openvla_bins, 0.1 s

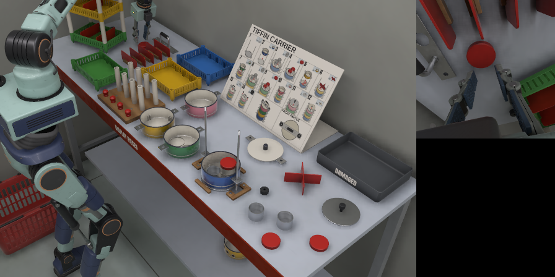R -306 -466 2127, -19 58 79, -80 38 -46, 38. Base. Camera 1011, 0 -78 -63

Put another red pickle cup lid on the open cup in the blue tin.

131 128 123 117 133 121 70 128 128 128
